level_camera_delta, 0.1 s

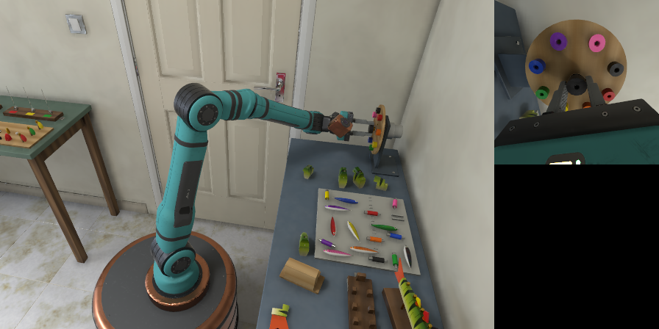R 488 705 1150, 98 0 -20, 5 -96 26, 35. Base. Camera 875, 0 61 79, 100 0 0

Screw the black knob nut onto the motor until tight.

R501501499530500494490 B500500500
